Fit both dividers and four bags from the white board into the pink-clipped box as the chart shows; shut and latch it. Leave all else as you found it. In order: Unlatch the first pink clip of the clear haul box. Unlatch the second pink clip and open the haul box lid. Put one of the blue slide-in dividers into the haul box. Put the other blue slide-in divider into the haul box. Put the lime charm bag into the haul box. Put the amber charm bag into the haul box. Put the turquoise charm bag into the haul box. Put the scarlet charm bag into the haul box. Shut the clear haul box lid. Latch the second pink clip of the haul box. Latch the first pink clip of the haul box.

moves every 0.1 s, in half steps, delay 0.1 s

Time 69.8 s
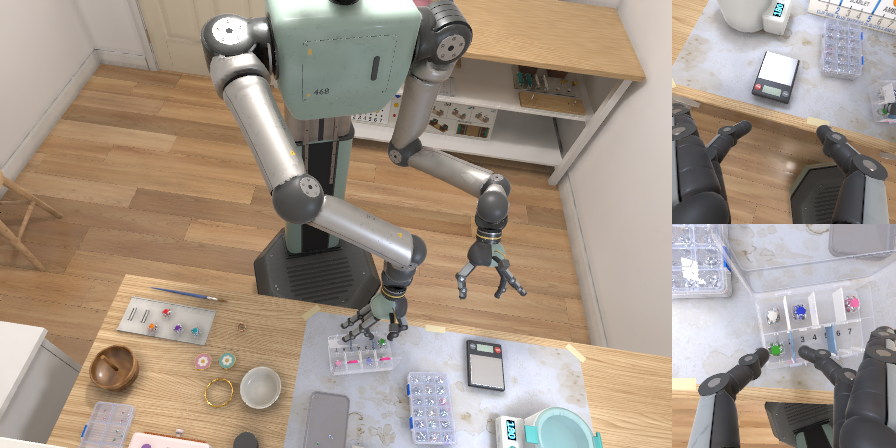C555 R547775356492592462400491498033t500474645i523598634m500524647r477597634e492667382 L613753376504579439400500493075t500548645i523398630m500455646r477398630e564726476

R408482505500510500500r500505496
R395490505500512500500
R390494505501512502500
R395496505501510502500
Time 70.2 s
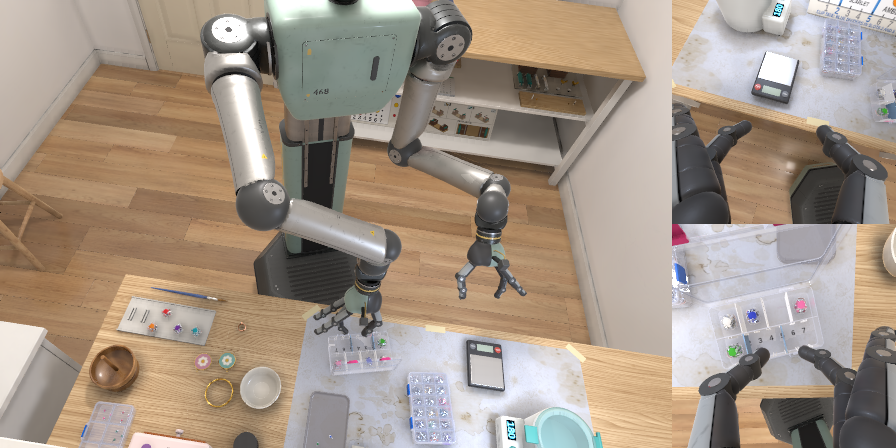C555 R527770356490592463401491506032t500474645i523598634m500524647r477602630e477663375 L612753376504579439400500493075t500548645i523398630m500455646r477398630e564726477

R395496505501510502500
R393494506501512502500
R393494506500512500500
R393496506500510500500
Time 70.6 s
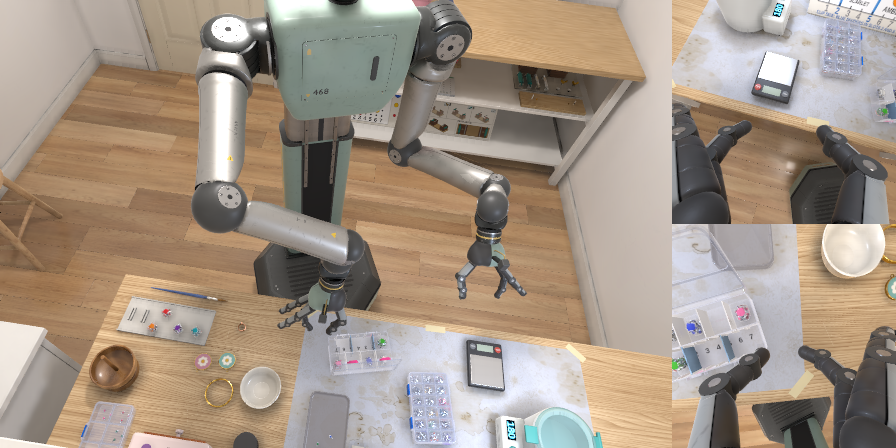C555 R504770358486592464401491514032t500474645i523598634m500524647r477603629e458661371 L613753376504579439400500493075t500548645i523398630m500455646r477398630e564726476

R392496504500510500500
R392496504501512502500
R395494505501512502500e416480512
R395494505501510502500e413478518
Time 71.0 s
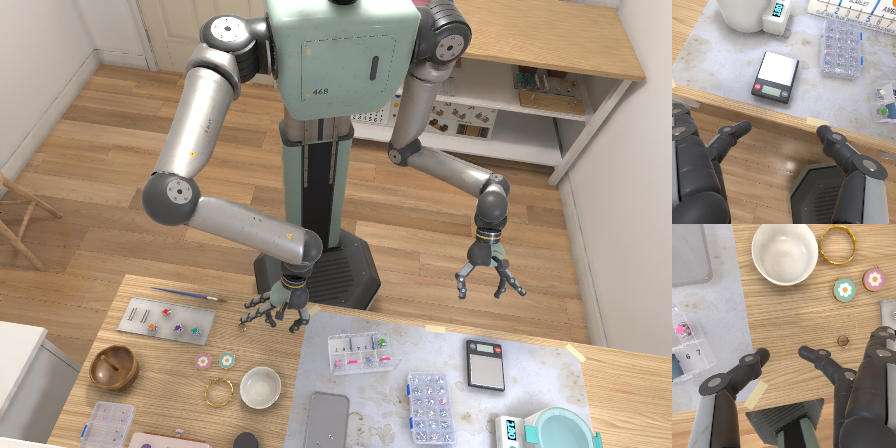C555 R481769358483592466403490522032t500474645i523598634m500524647r477603629e437658372 L612753376504579439400500493075t500548645i523398630m500455646r477398630e564726476

R395494505500510500500e410478526
R395496505498512501500e407486535
R395496507500512500500e400498550
R393494506500510500500e400494559
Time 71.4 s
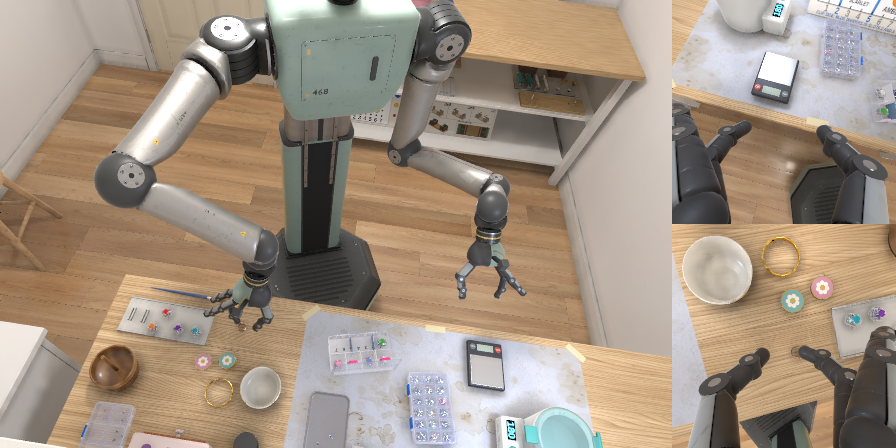C555 R458768359480592467405490530032t500474645i523598634m500524647r477603629e418654378 L612753376504579439400500493075t500548645i523398630m500455646r477398630e564726476

R393494506500510500500e410486560
R397494506498510501500e414494569
R395496507500512500500e416496577
R393494506500512500500
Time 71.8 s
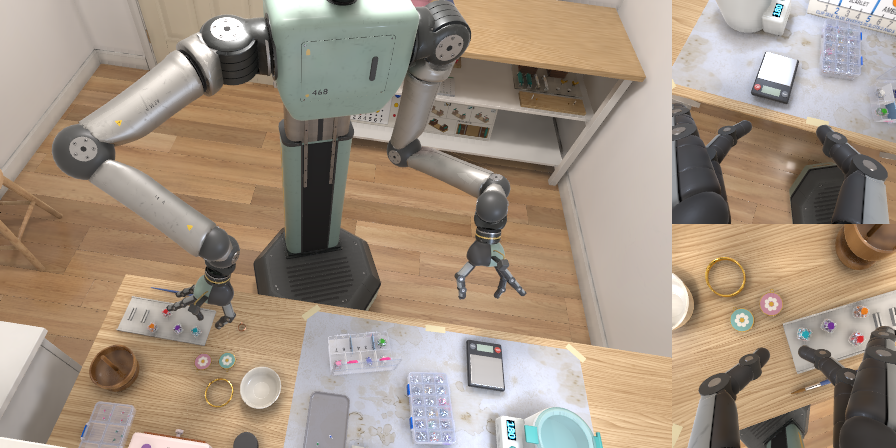C555 R435767361477592469408490537032t500474645i523598634m500524647r477603629e396652392 L612753376504579439400500493075t500548645i523398630m500455646r477398630e564726476

R393494506499510503500
R395494507499510503500
R399496505500510500500
R411504506500510500500
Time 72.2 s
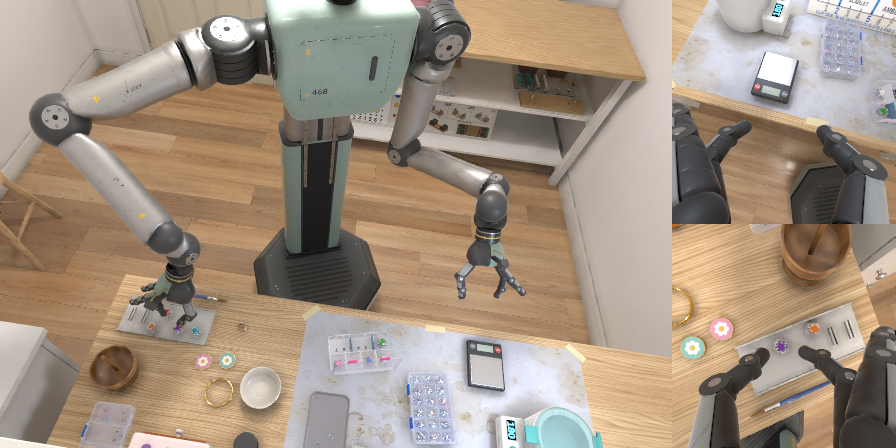C555 R411767362474592471411489545032t500474645i523598633m500524647r477603629e382649408 L612753376504579439400500493075t500548645i523398630m500455646r477398630e564726476

R426514505498508501500
R454530503
R479544502500502500500
R496546502
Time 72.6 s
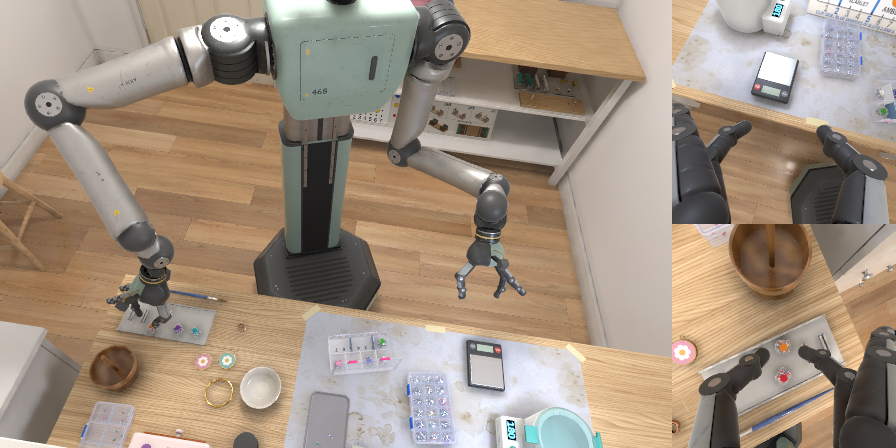C555 R398772362473592472413489549032t500474645i523598633m500524647r477603629e377648416 L612753376504579439400500493075t500548645i523398630m500455646r477398630e564726476

R501538502
R502520504
hold
hold
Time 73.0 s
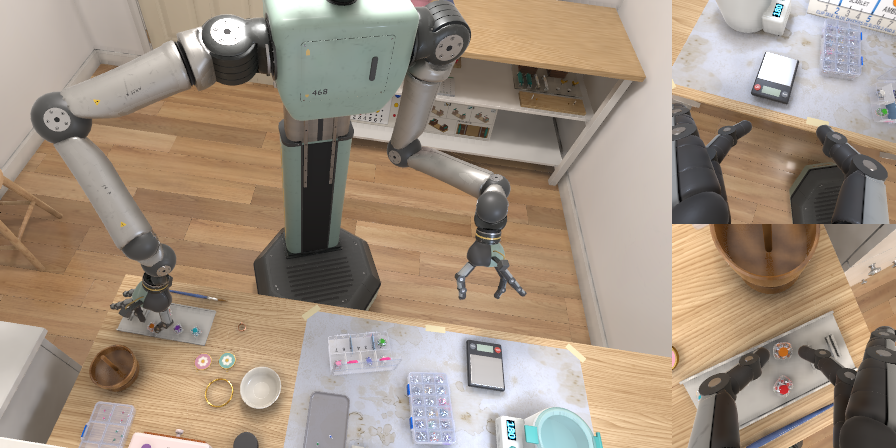C555 R397779362473592473414489549032t500474645i523598633m500524647r477603629e380652412 L612753376504579439400500493075t500548645i523398630m500455646r477398630e564726476

hold
hold
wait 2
R503496501
R505496502
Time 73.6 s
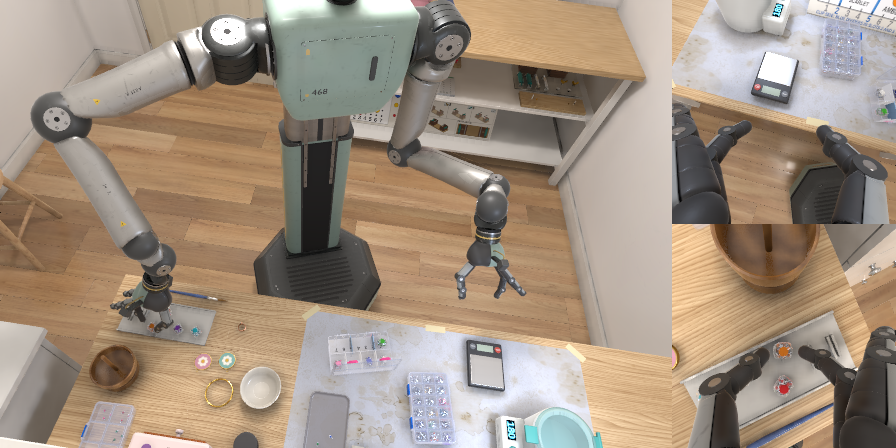C555 R398779362473592473414489549032t500474645i523598633m500524647r477603629e380652412 L612753376504579439400500493075t500548645i523398630m500455646r477398630e564726476

hold
hold
hold
R501502502
R501506502
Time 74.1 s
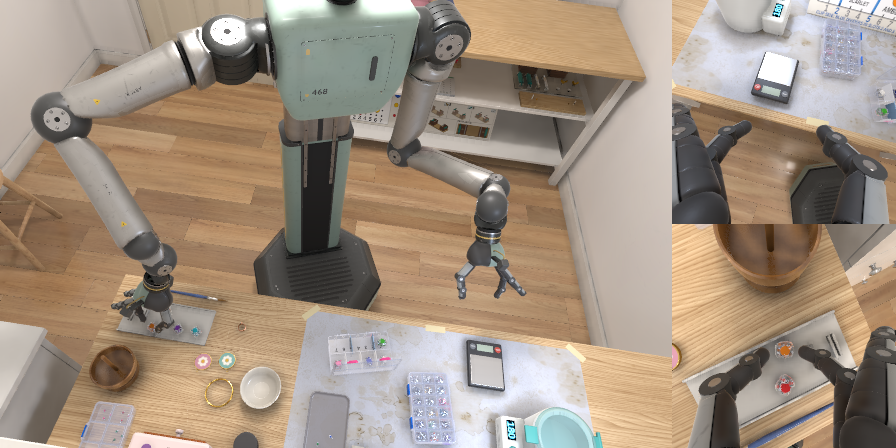C555 R398779362473592473414489549032t500474645i523598633m500524647r477603629e380652412 L612753376504579439400500493075t500548645i523398630m500455646r477398630e564726476

R501508502
R502508504
R500510504
R499510503
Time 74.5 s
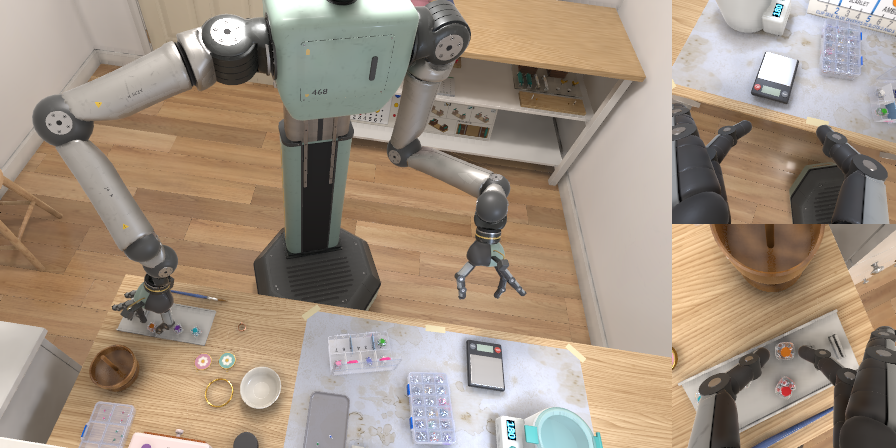C555 R398781362473592473414489549032t500474645i523598633m500524647r477603629e381653411 L612753376504579439400500493075t500548645i523398630m500455646r477398630e564726476

R501508502
R503508501
R501508502
R502510504
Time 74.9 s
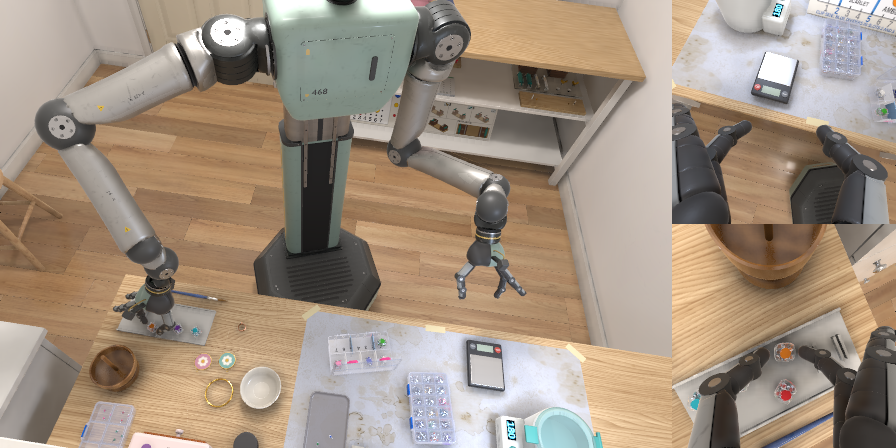C555 R398783362473592473414489549032t500474645i523598633m500524647r477603629e382654410 L612753376504579439400500493075t500548645i523398630m500455646r477398630e564726476

R502510504
R499496503t500499500
Rt500497500
Rt500498500
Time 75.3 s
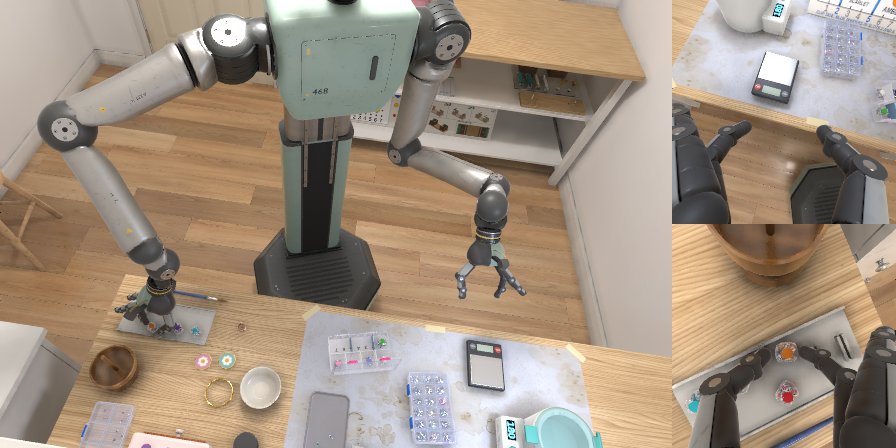C555 R398784363473592472414489549031t500475645i523598633m500524647r477603629e382654409 L612753376504579439400500493075t500548645i523398630m500455646r477398630e564726476

hold
hold
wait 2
Rt500501500i500505496m500498500
R501496502t500504500m500495500
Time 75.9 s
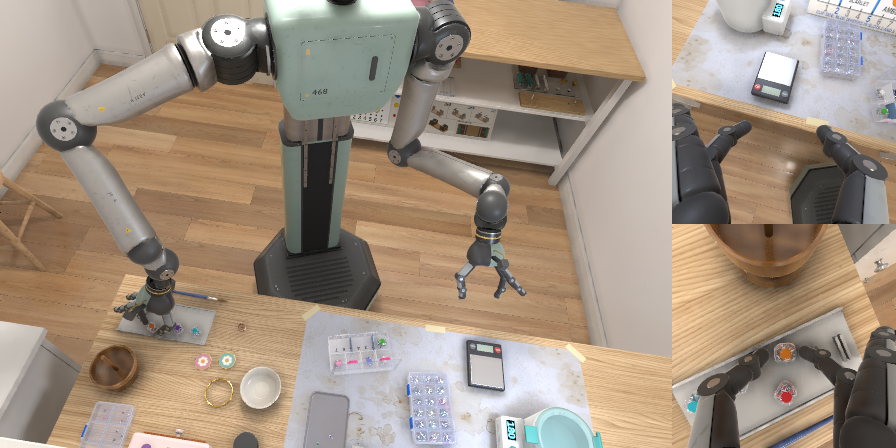C555 R398784362473592473414489549032t500474645i523598633m500524647r477603629e382654409 L612753376504579439400500493075t500548645i523398630m500455646r477398630e564726476

hold
Rt500504500m500495500
Rt500504500m500495500
Rt500504500m500495500
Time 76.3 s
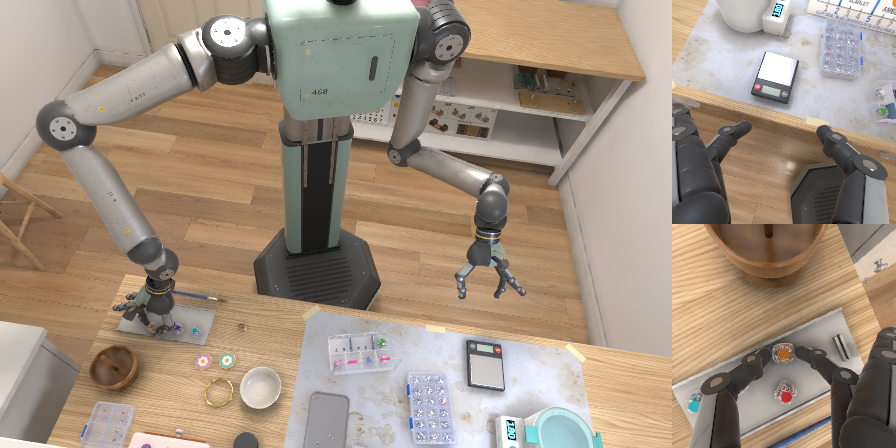C555 R398784362473592473414489549024t500478645i523601631m500519647r477603629e382654410 L612753376504579439400500493075t500548645i523398630m500455646r477398630e564726476

Rt500502500m500499500
Rt500502499i500500499m500495498r500498501
Ri500498502r500496503
R501488502t500503499i500497502m500494498r500494505
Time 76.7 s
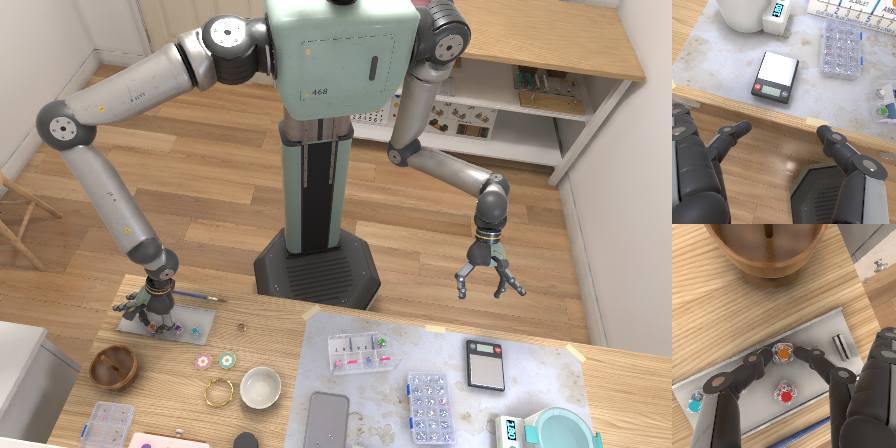C555 R398784362473592473414489549021t500479645i523600632m500518647r477601630e382654410 L612753376504579439400500493075t500548645i523398630m500455646r477398630e564726476

R501474502i500498502r500495504
R501456502t500504499r500495504
R502446504i500496503r500494504
R504462503i500498502
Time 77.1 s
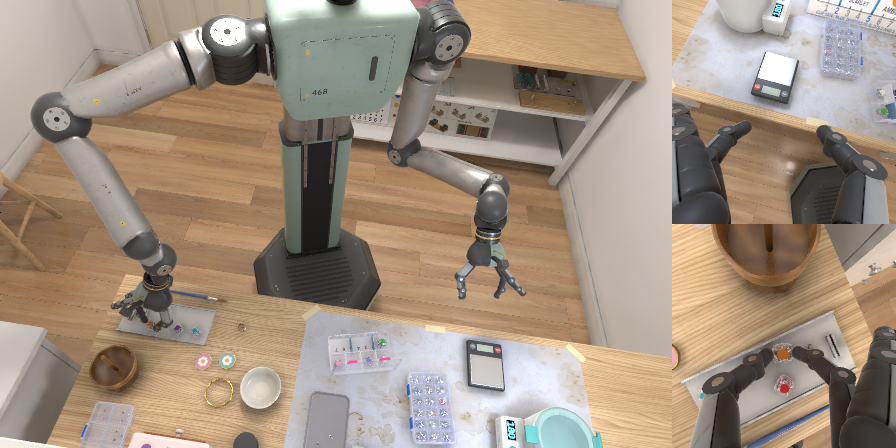C555 R398777362473592472414489549020t500479645i523597634m500517646r477595635e380652412 L612753376504579439400500493075t500548645i523398630m500455646r477398630e564726476

R503484501
Ri500499501r500498501
hold
R504496503i500500499r500499501
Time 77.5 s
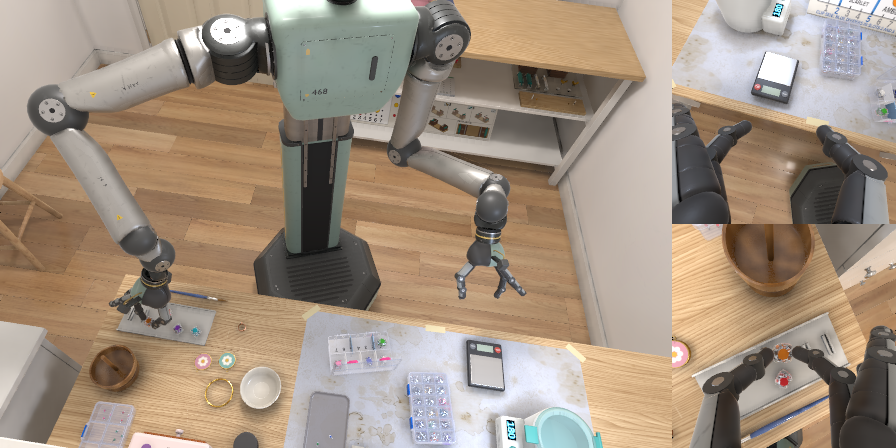C555 R398774362473592473414489549020t500479645i523595635m500517646r477591637e378650415 L612753376504579439400500493075t500548645i523398630m500455646r477398630e564726476

R522486502500498500500
R546476498500494500500
R576478494500490500500
R596488493500488500500
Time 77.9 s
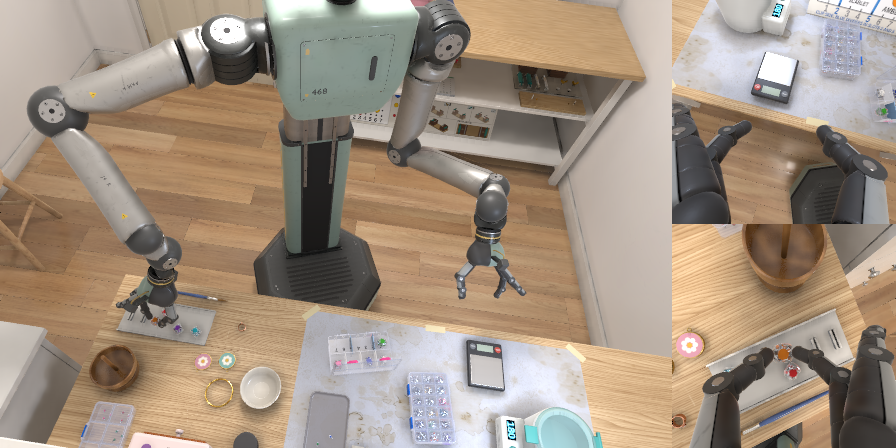C555 R405771362474592472412489546020t500479645i523592638m500517646r477591638e379650414 L612753376504579439400500493075t500548645i523398630m500455646r477398630e564726476

R603494494500488500500
R606494492500488500500
R605494495500488500500
R605494495500488500500
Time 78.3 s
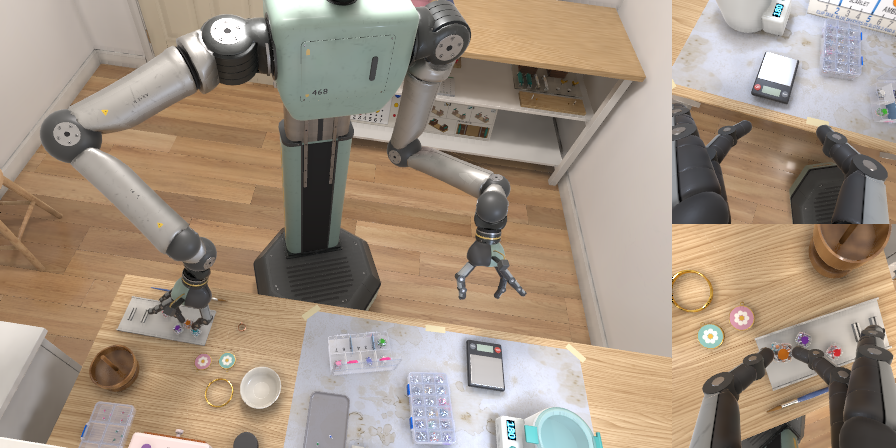C555 R427770360477592469408490538020t500479645i523591638m500517646r477591638e387653402 L612753376504579439400500493075t500548645i523398630m500455646r477398630e564726476

R604494496500488500500
R605492495500486500500
R603494494500486500500e579516443
R606494492499488498500e582514446
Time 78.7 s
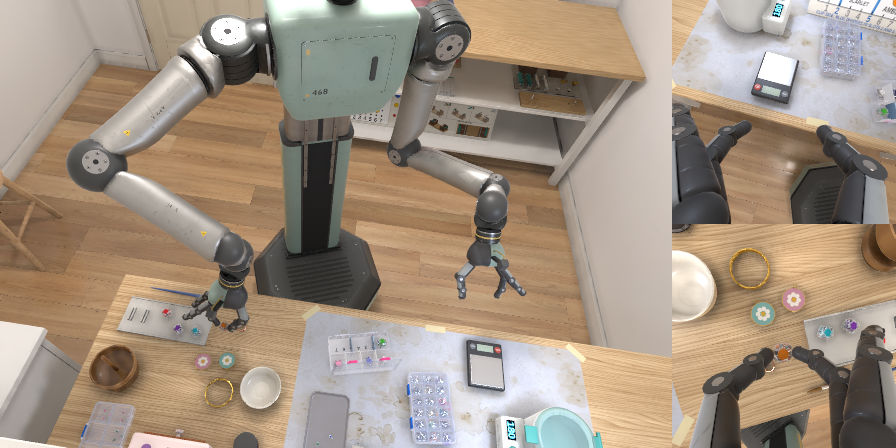C555 R449769358480592467405490529020t500479645i523591638m500517646r477591638e400658390 L612753376504579439400500493075t500548645i523398630m500455646r477398630e564726476

R605494493499488498500e584516454
R605494495500486500500e587518459
R604494496500486500500e589514463
R605492495500488500500
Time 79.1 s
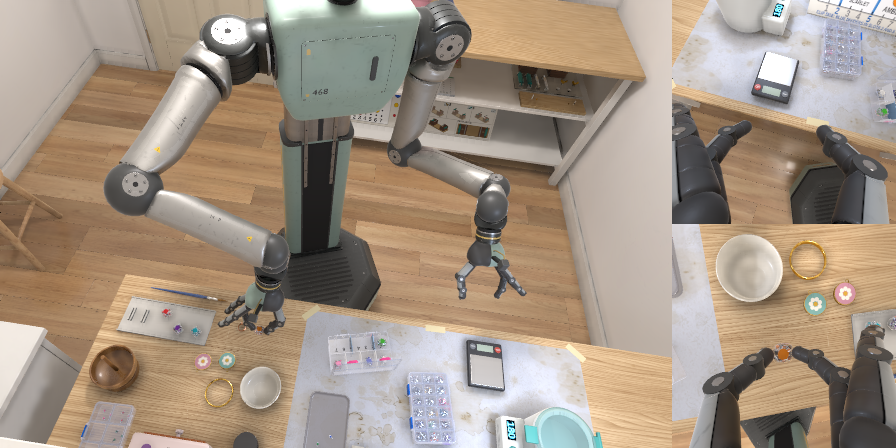C555 R472768356484592465402490519020t500479645i523591638m500517646r477591638e418661379 L612753376504579439400500493075t500548645i523398630m500455646r477398630e564726476

R603492494500488500500
R603494494500486500500
R601494495499486498500
R601494495499488498500
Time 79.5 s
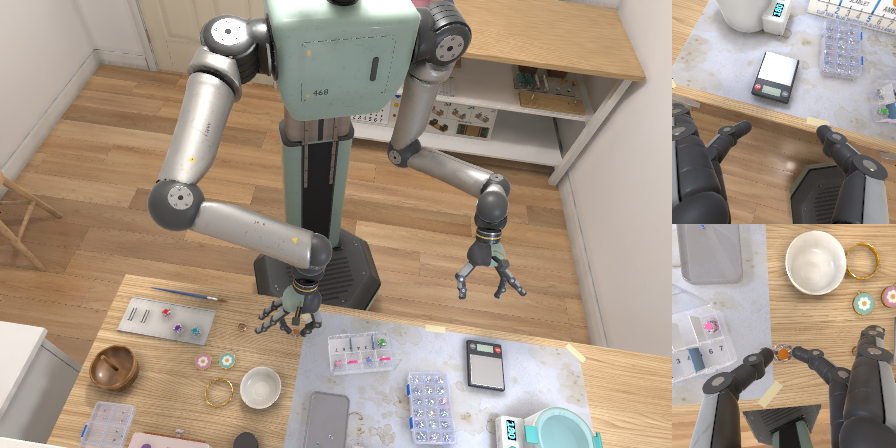C555 R495767354488592464401490509020t500479645i523591638m500517646r477591638e438664373 L612753376504579439400500493075t500548645i523398630m500455646r477398630e564726476

R601494495499488498500
R597498495499488498500
R576512494500490500500
R551528498500492500500
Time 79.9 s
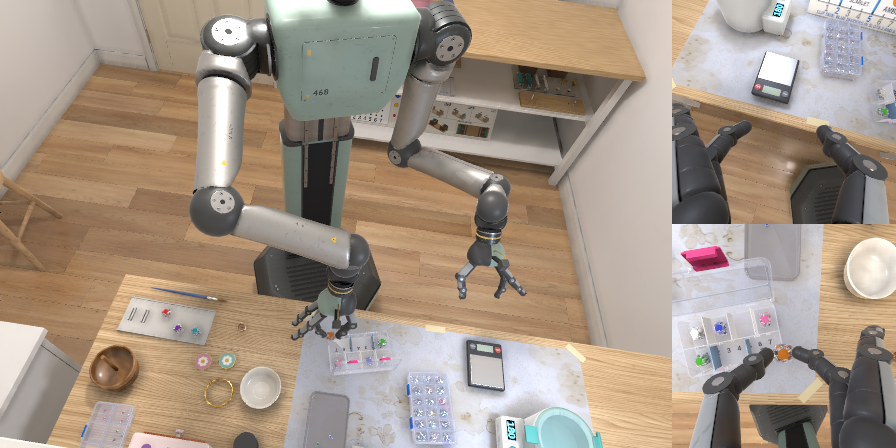C555 R516767352492592463400491501020t500479645i523591638m500517646r477591638e456666372 L613753376504579439400500493075t500548645i523398630m500455646r477398630e564726476

R525536501
R507534501
R500520500
hold
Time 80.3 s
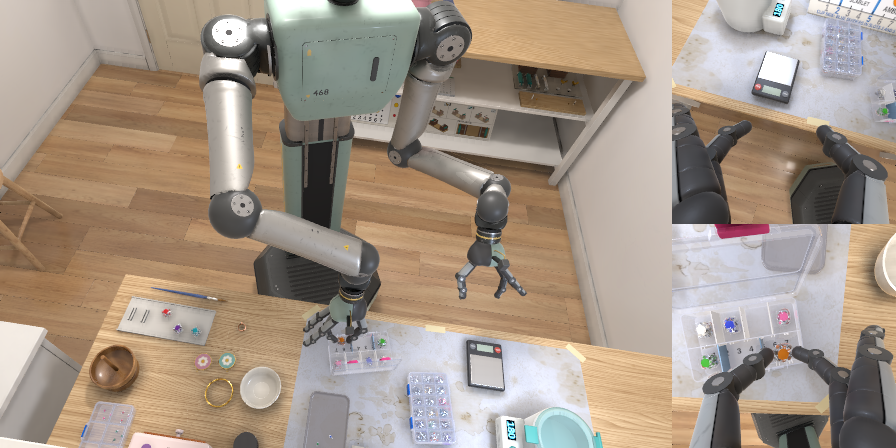C555 R522774352492592463400491498020t500479645i523591638m500517646r477591638e463670374 L612753376504579439400500493075t500548645i523398630m500455646r477398630e564726476

hold
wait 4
R496500502
R495500503
hold
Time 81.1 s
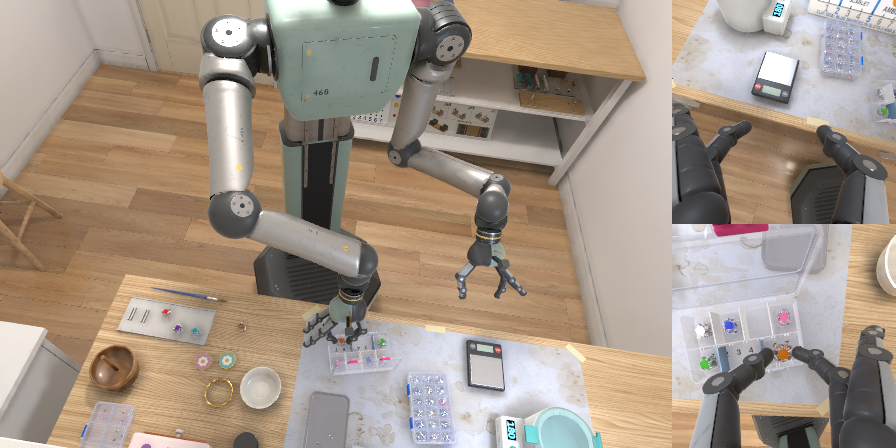C555 R521774352492592462400491498020t500479645i523591638m500517646r477591638e463670374 L612753376504579439400500493075t500548645i523398630m500455646r477398630e564726476

R499498503
hold
R499500503
R498508501
R498518501
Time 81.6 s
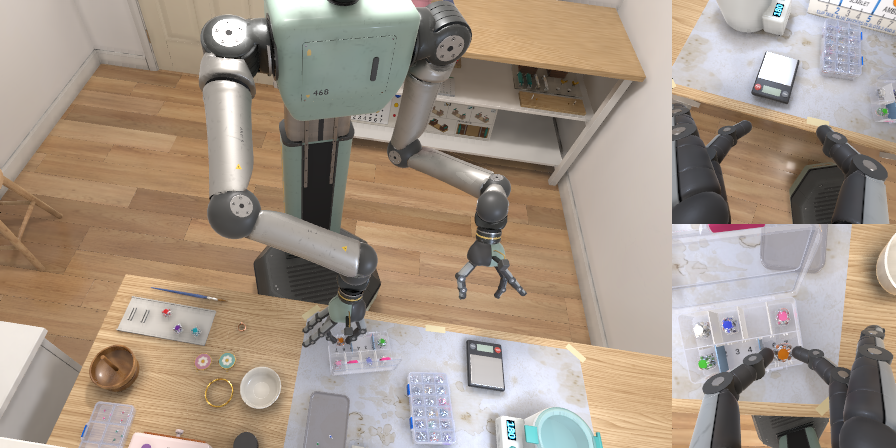C555 R521775352492592462400491498020t500479645i523591638m500517646r477591638e463670374 L613753376504579439400500493075t500548645i523398630m500455646r477398630e564726476

R498520501
R496516502t500503499i500504497m500497499
Rt500501500i500501499m500499500
R499498503t500499500i500501500m500501500
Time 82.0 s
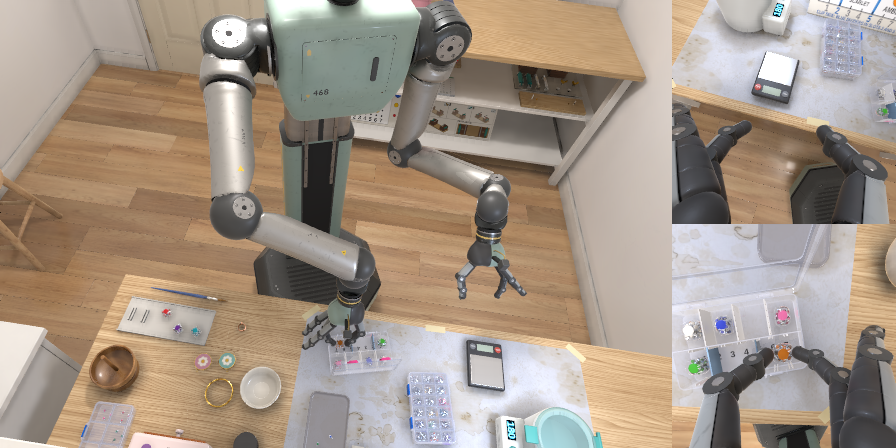C555 R521779352492592463400491498020t500479645i523591638m500517646r477591638e464672375 L613753376504579439400500493075t500548645i523398630m500455646r477398630e564726476

R501494502
R500494500t500499500m500501500
R498494501t500498500i500501500m500501500
Rt500496500i500502499m500505500r500503498
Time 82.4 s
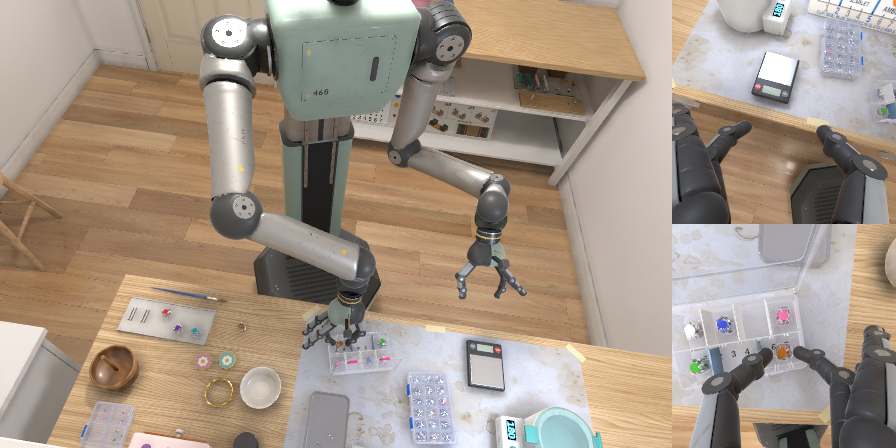C555 R521778352492592462400491498022t500478645i523591638m500518647r477591638e464672375 L612753376504579439400500493075t500548645i523398630m500455646r477398630e564726476

R499498503t500494500i500506495m500507500r500507495
Rt500496500i500506495r500509493
Ri500507494r500508494
Ri500507494r500506495
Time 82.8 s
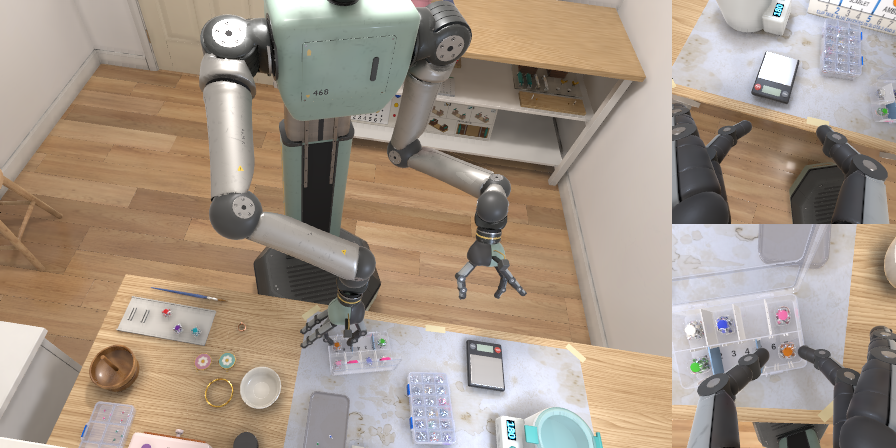C555 R521778352492592462400491498033t500473645i523596634m500525647r477597633e463672375 L612753376504579439400500493075t500548645i523398630m500455646r477398630e564726476

R492484502t500501500m500499500
R479460502500504500500m500499500
R453454504500510500500r500501499
R421472507500516500500
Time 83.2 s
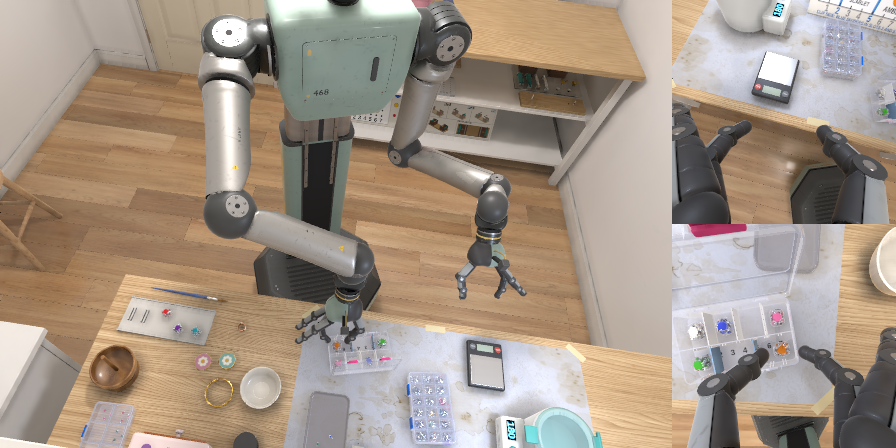C555 R518773352492592462400491500033t500474645i523602630m500524647r477602630e461670374 L613753376504579439400500493075t500548645i523398630m500455646r477398630e564726476

R399486510500520500500
R392492509501522502500
R392494509501522502500
R393494511501522502500
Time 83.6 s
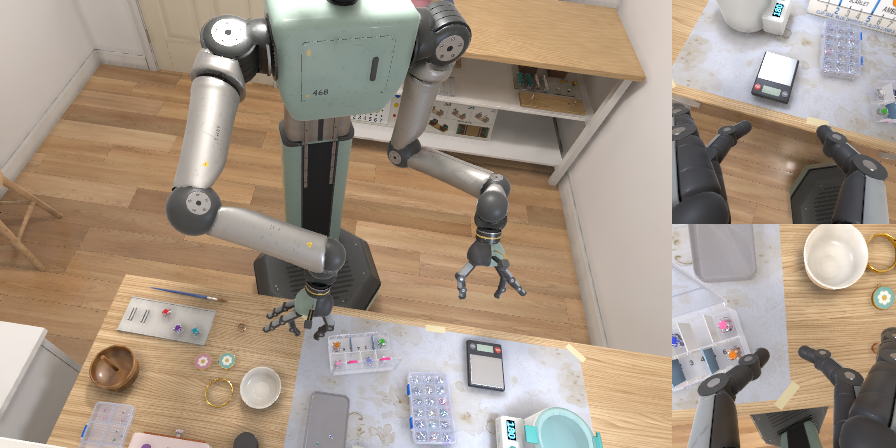C555 R496770354486592464402491515032t500474645i523602630m500524647r477602629e445667373 L612753376504579439400500493075t500548645i523398630m500455646r477398630e564726476

R393492511501522502500
R393492511498522501500
R393494511498522501500
R393494511501524502500e423480526
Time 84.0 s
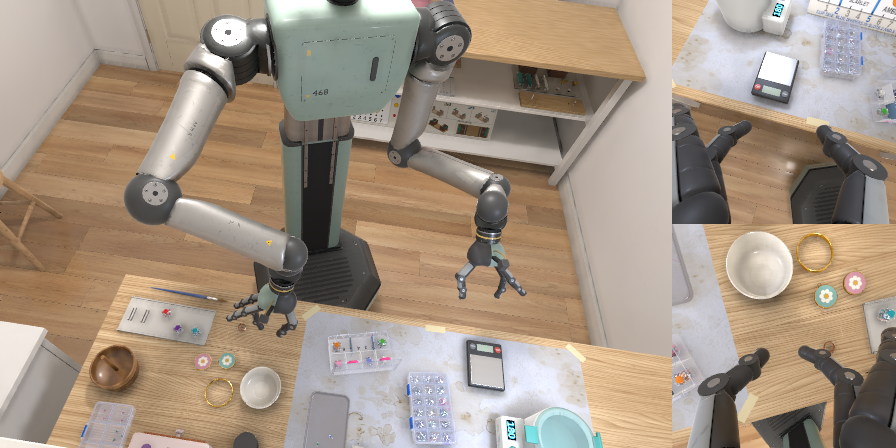C555 R473769356480592467405491531032t500474645i523602630m500524647r477602629e427665377 L612753376504579439400500493075t500548645i523398630m500455646r477398630e564726476

R394494508501522502500e425476530
R394492508501522502500
R393492511501522502500
R395492510500522500500
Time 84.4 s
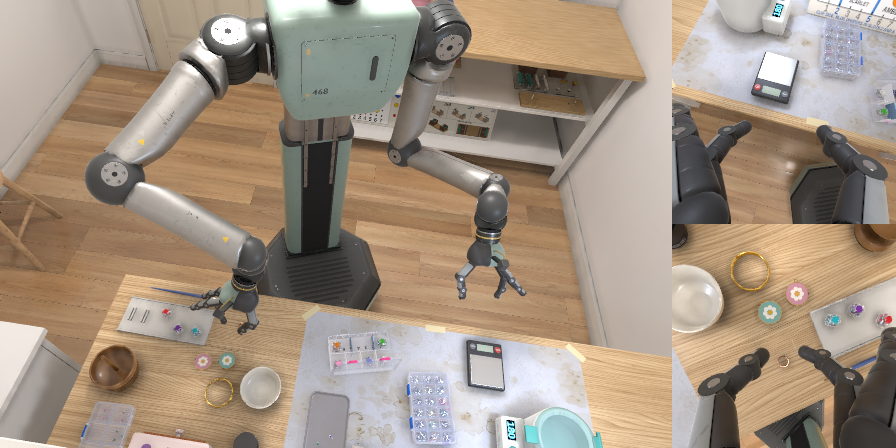C555 R449767358474592471412490547032t500474645i523602630m500524647r477602629e409660384 L612753376504579439400500493075t500548645i523398630m500455646r477398630e564726476

R401498509500520500500
R414506508500518500500
R436522506498514501500
R466540504
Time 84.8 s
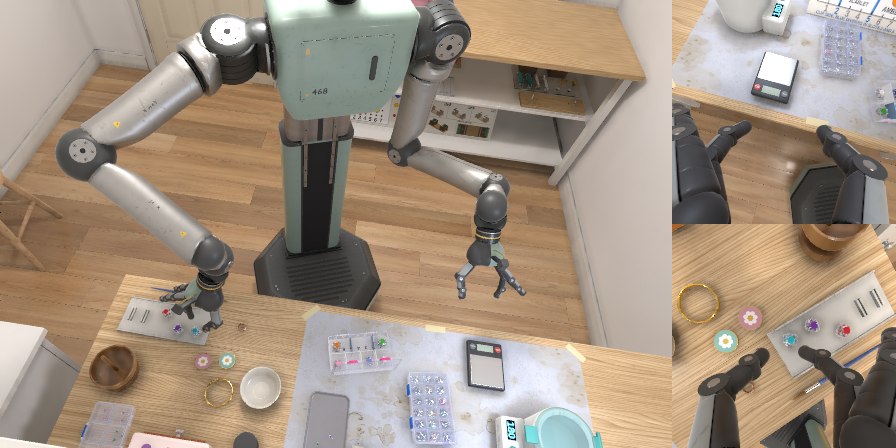C555 R429768360470592476420490559032t500474645i523602630m500524647r477602629e395657394 L612753376504579439400500493075t500548645i523398630m500455646r477398630e564726476

R486546503501502502500
R498542501
R503530501
R502512504
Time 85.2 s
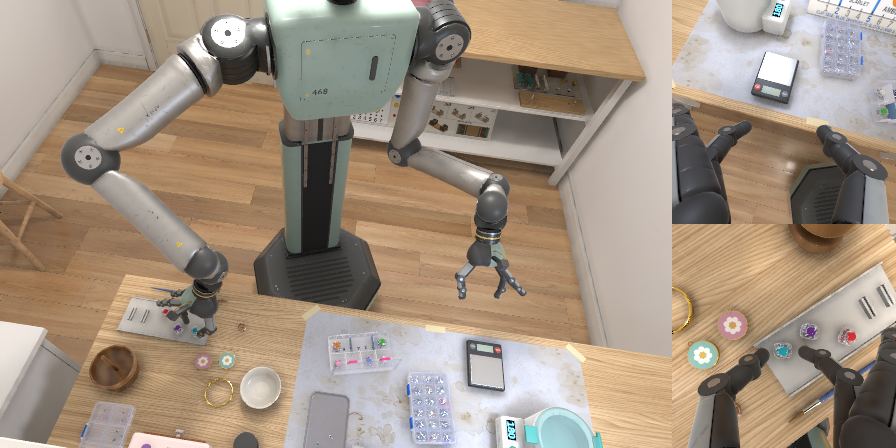C555 R426778360469592477421489561032t500474645i523602630m500524647r477602629e395660395 L612753376504579439400500493075t500548645i523398630m500455646r477398630e564726476

hold
hold
R501498502
hold
hold
